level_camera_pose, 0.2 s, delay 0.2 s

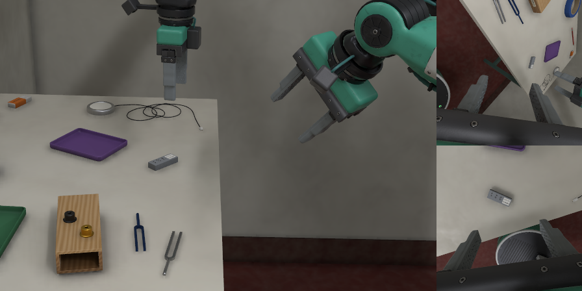R -67 424 1226, 0 100 0, 16 0 99, 87. L 120 352 906, -46 76 45, -55 -65 53, 62. Camera 584, 1 41 91, 100 -3 0
R483606556500600500516500599087 L530588477454576545445435553062

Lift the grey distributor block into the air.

R478623552500600499560501580083 L521598496435543563469410530046
